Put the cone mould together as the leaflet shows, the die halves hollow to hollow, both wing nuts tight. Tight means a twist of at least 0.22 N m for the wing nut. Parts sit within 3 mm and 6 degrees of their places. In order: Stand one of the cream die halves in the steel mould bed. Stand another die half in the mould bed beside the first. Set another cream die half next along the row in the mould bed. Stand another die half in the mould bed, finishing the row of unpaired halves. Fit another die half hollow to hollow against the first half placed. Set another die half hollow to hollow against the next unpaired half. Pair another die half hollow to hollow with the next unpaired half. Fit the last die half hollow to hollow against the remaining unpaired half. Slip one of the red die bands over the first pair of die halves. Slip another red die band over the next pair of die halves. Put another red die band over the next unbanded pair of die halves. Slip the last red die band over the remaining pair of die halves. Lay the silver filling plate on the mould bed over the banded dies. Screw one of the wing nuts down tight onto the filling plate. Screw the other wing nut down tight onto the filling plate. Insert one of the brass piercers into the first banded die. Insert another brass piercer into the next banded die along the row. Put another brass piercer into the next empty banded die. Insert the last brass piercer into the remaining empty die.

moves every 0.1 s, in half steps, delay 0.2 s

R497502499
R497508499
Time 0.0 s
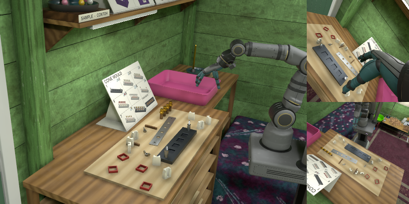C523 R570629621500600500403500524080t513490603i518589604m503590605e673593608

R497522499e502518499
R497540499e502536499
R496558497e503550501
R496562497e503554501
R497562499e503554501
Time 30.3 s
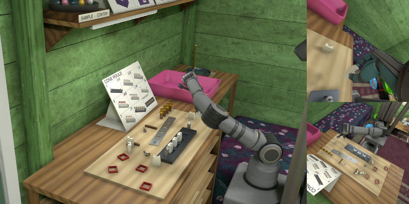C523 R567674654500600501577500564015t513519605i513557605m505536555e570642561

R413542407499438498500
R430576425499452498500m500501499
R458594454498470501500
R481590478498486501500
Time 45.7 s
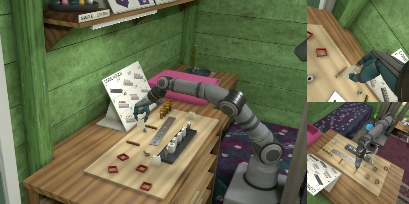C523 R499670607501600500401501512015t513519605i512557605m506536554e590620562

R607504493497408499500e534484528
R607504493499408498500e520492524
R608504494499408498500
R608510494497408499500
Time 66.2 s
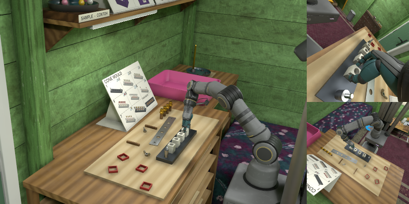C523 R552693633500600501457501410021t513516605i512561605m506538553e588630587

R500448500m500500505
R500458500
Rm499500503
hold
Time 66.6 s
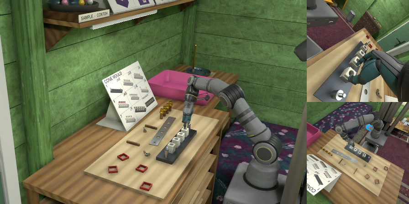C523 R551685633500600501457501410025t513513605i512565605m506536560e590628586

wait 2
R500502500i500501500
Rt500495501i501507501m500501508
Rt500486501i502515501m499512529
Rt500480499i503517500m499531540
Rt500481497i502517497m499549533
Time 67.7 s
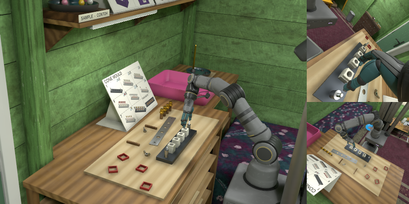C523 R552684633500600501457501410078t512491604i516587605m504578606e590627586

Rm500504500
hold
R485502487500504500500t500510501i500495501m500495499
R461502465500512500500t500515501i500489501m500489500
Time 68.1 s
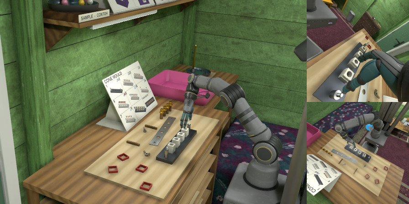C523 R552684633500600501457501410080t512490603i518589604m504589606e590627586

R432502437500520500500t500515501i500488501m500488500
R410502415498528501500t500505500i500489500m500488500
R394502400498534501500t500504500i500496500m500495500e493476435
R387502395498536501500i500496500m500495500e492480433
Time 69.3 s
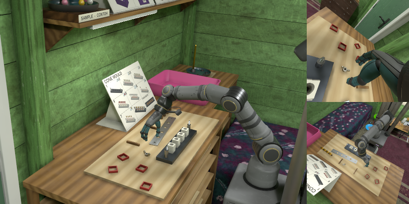C523 R502684587500600500417501445052t513507605i518572606m504572605e586623561

R387502395500536500500e454550447
R385502396499536503500e447562450
R389516398499536503500
R398542405501532502500
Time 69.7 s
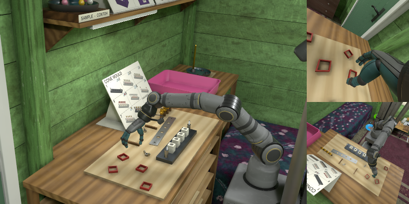C523 R485684571501600500408501462053t513507605i518572606m504572605e580628554

R422568426501524502500
R452584456501514502500
R480574485
R495548498
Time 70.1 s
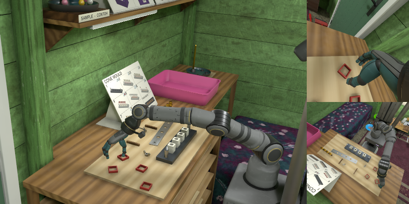C523 R468692555500600500402500479053t513507605i518572606m504572605e570644548

hold
hold
hold
hold
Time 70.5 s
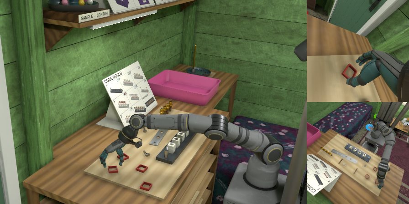C523 R467698554500600500402500480053t513507605i518572606m504572605e569646547

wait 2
R501516502t500505500i500496500m500495500
R500530504
R500534504i500496500m500495500
R501528502t500504500i500496500m500495500
Rt500504500i500495500m500495500
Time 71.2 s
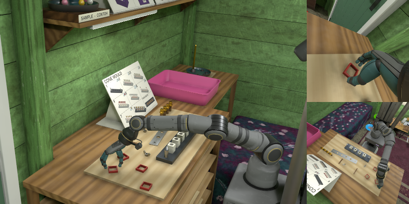C523 R467701555500600500402500480045t513511605i518569606m504568605e569646547

Rt500504500i500495500m500495500
Rt500504500i500495500m500495500
Rt500499500i500494500m499500500
Rt500501500i500499500m500499500
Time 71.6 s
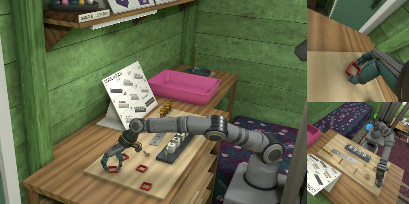C523 R467703555500600500402500480037t513514605i518564606m504563605e569647547

Rt500506499i500497499m500498499
Rt501511498i500496499m500497499
R499498503t501513498i500493499m500496499
R499470503t501511498
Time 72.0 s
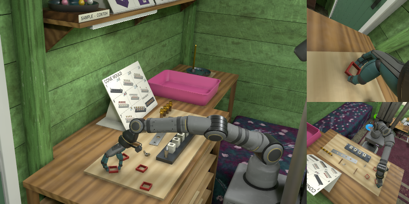C523 R467703555500600500402500480036t513514605i518562605m503563605e569647547

R502434504t501511498i499492498m500495499
R518400509500506500500
R538388524500512500500e536440487
R572412543500522500500
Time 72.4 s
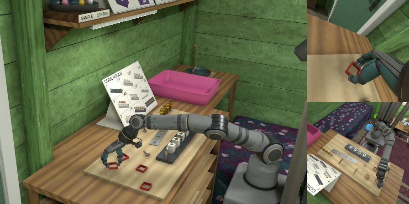C523 R467697555500600500402500480034t513515604i518562605m503562605e569646547

R601448562500530500500
R622480574499534498500
R631496579499536498500
R632504580499538498500
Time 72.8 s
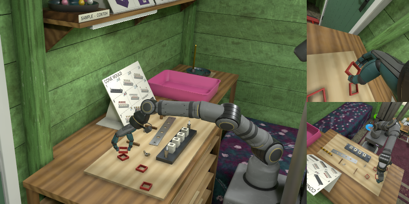C523 R483682564499600500400499496034t513515604i517562605m503562605e583628543

R632504580499538498500e598436500
R632504580501538497500
R632504580501538497500
R630506580501538497500t500512498i500493499e594462515
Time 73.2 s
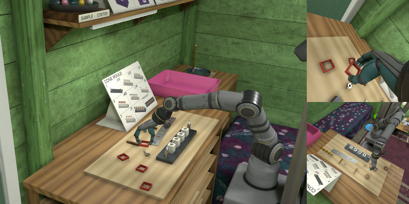C523 R505682578499600499402499519034t513515604i517562605m503562605e600616543

R623512576501536497500e582476505
R597532558501528497500e553488499
R566546539502520499500
R535540521
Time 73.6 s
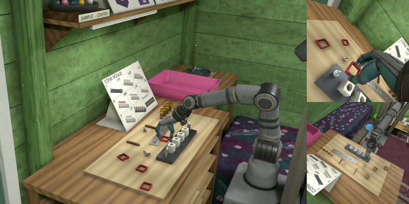C523 R526684591500600499408500539034t513515604i517562605m503562605e614610545

hold
R504508503
hold
R498502501499500498500
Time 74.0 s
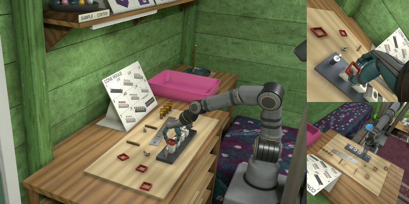C523 R531688593500600500410500543034t513515604i517562605m503562605e616610545

hold
hold
R500502500
hold
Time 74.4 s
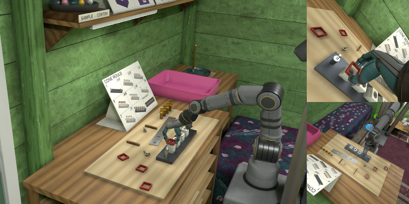C523 R530688593500600500410500543034t513515604i517562605m503562605e615610545

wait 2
R500506500
R502508499500498500500
R502512499
R500514500
R500516500
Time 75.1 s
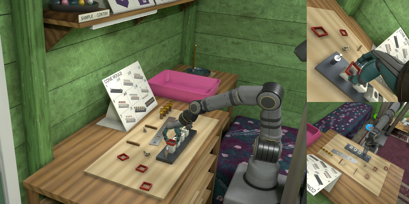C523 R531689593500600500409500542034t513515604i517562605m503562605e615610546

R500518500t499512498
R501518502
R501518502
R500514500
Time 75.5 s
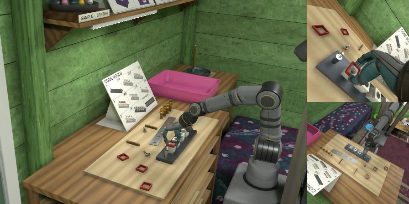C523 R531692593500600500409500542034t512515604i517562605m503562605e615610547

R500510500
hold
hold
Rt501511499i500494499
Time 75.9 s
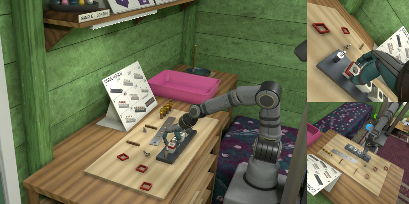C523 R531693593500600500409500542035t512515604i518562605m503562605e614610548

Rt500505500i500497500m500498500
R500502500t500500499i500501500m500501500
Rt500499500
Rt500499500i500502500m500502500
R501500502t500498500i500502500m500502500
R499496503t500497500i500503500m500503500
R498486501t501496500i500505500m500505500
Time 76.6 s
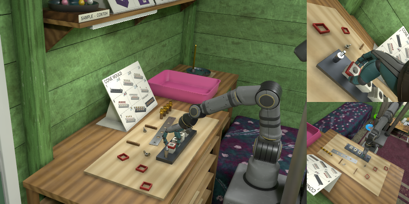C523 R531693593500600500409500542038t512513604i518563605m503564605e614610548

R498480496t501499500i500503500m500503500
R489482472500498500500t501496500i500506500m500506500
R477492442
R461500410500498500500
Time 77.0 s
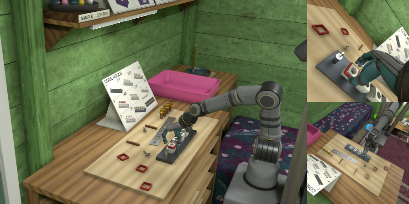C523 R530691593500600500409500542045t512510604i518568605m503568605e615610546

R452502388500498500500
R446502375500496500500
R446504370
R446504370498496501500
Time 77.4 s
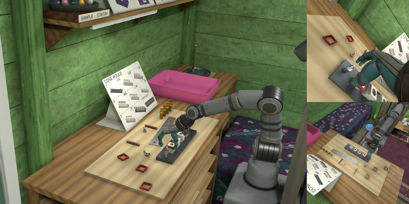C523 R525690580500600500409500541052t512507604i518572605m503572605e614612538

R446504370
R446502370498496501500
R444504371
R446512375
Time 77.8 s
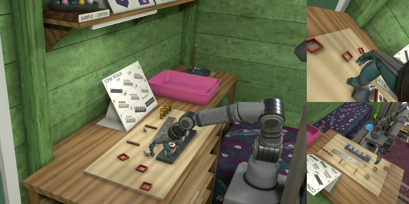C523 R514690554500600500408500539052t512507604i518572605m503572605e610621522

R450524382500498500500e474558446
R465542413e477550458
R479554448e482538473
R491544478498498501500e489520487
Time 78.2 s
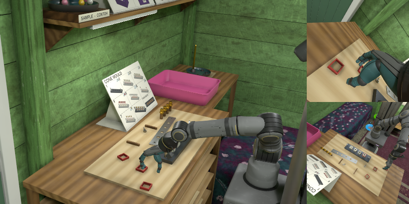C523 R506691535500600500407500538052t512507604i518572605m503572605e607628514

hold
hold
hold
hold
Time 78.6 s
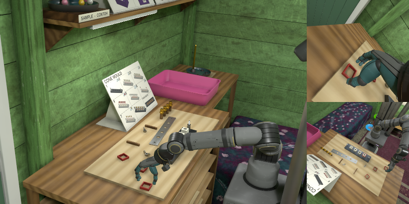C523 R503698528500600500407500537052t513507604i518572605m503572605e604634511

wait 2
R499516503501500502500t500506500i500495500m500495500
R500530504
R500536504t500506500i500495500m500495500
R499528503t500505500i500495500m500495500
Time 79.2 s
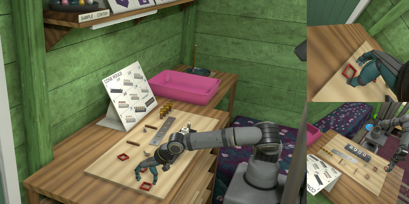C523 R503699528500600500407500537048t513509604i518570605m503570606e604634511

R501516502t500504500i500495500m500494500
Rt500504500i500495500m500494500
Rt500501500i500495500m500494500
R500504500t500503500i500499500m500499500
